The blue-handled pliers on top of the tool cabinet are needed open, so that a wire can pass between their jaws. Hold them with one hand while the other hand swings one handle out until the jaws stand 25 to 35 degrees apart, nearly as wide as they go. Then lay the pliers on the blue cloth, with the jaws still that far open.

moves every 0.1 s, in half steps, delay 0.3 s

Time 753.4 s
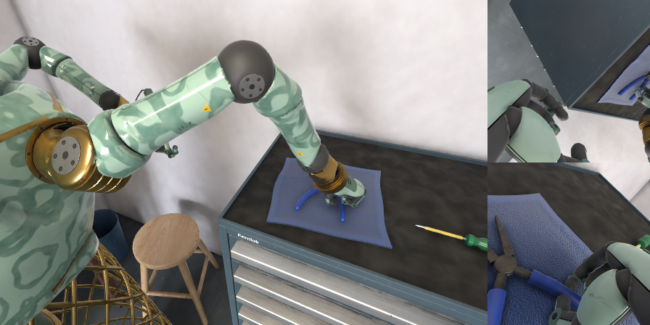C536 R549612359497598522600504498001t515528590i516546591m505537552e497526331 L456580385582476448485403520019t514483591i514438591m506464562e369537419

Rt501500500i500499500
Rt500499500i500501500
Rt500498499i499502499
Rt500497499i500503499
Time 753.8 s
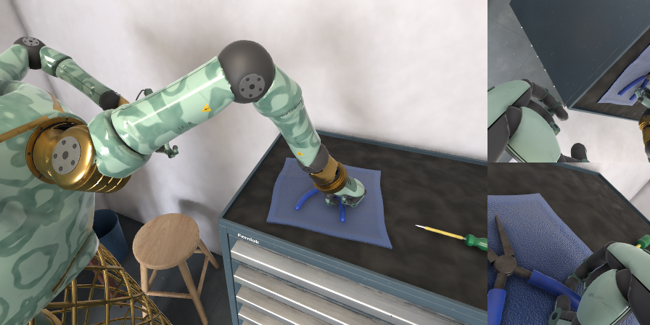C536 R549612359497598522600504498001t515528590i516546591m505537552e497526331 L456580385582476448485403520019t514483591i514438591m506464562e369537419

Rt500493500i499509499m500499502
Ri499510500m500499506
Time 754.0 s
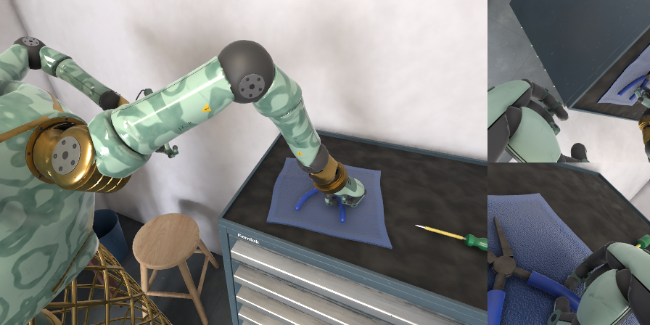C536 R549612359497597522600504498003t515526591i516547592m505537552e497526331 L456580385582476448485403520019t514483591i514438591m506464562e369537419

Rt500498500i499507500m500499507
R496500499m500499506
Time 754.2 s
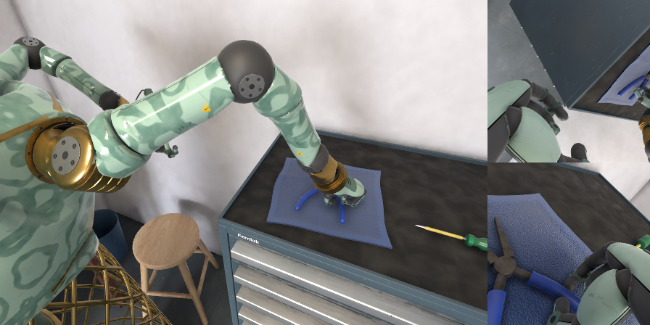C536 R549612359497597522600504498006t515525590i515549591m505537552e497526331 L455580385582476448485403520019t514483591i514438591m506464562e369537419

Rm500500504
R494492498t499499500i499502500m500501503
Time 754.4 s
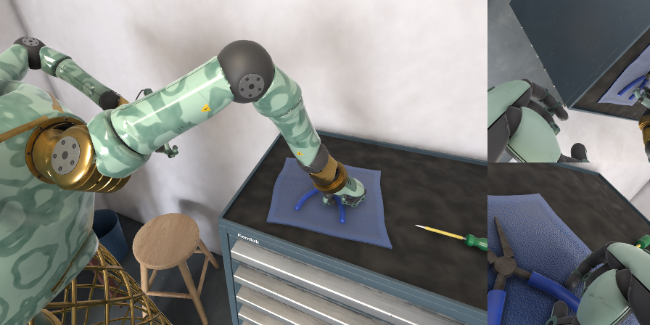C536 R549612359497597522600504498011t515521590i515553591m505537553e497526331 L455580385582476448485403520019t514483591i514438591m506464562e369537419

R492480497m500501502
R490468498t499492501i499508500
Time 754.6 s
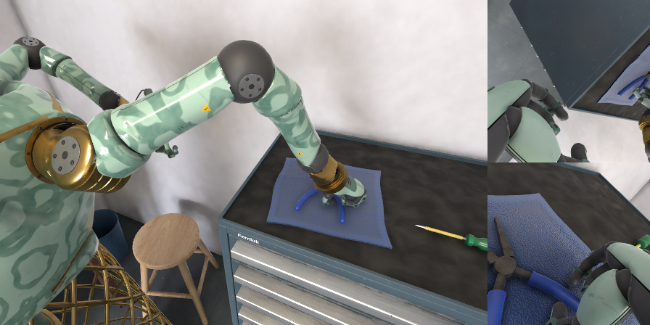C536 R549612359497597522600504498014t515520590i514558591m505536559e497526331 L455580385582476448485403520019t514483591i514438591m506464562e369537419

R488456496t499488502i499511501
R485448494
